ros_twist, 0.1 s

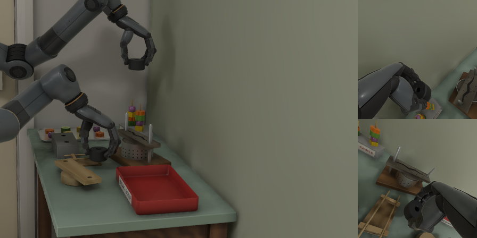R 587 -61 859, 0 1 -100, 100 -5 -1, 41, tips 17 17 124, 26 76 125, 6 74 125, -14 68 121. L 713 150 1078, 0 0 -100, -100 2 0, 42, tips 17 -16 124, 26 -75 125, 6 -73 125, -14 -67 121. Camera 475 -1632 1344, 20 95 -24, 98 -19 5

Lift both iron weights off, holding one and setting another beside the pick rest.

right_twist: {linear: {x: -0.002, y: 0.007, z: -0.078}, angular: {x: 0.00, y: 0.00, z: 0.00}}
right_gripper: {position: 0.027}
right_thumb: {thumb_x: 0.000, thumb_y: 0.000, thumb_z: 0.000}
right_index: {index_x: 0.000, index_y: 0.000, index_z: 0.000}
right_middle: {middle_x: 0.000, middle_y: 0.000, middle_z: 0.000}
right_ring: {ring_x: 0.000, ring_y: 0.000, ring_z: 0.000}
left_twist: {linear: {x: 0.000, y: 0.000, z: 0.000}, angular: {x: 0.00, y: 0.00, z: 0.00}}
left_gripper: {position: 0.027}
left_thumb: {thumb_x: 0.000, thumb_y: 0.000, thumb_z: 0.000}
left_index: {index_x: 0.000, index_y: 0.000, index_z: 0.000}
left_middle: {middle_x: 0.000, middle_y: 0.000, middle_z: 0.000}
left_ring: {ring_x: 0.000, ring_y: 0.000, ring_z: 0.000}
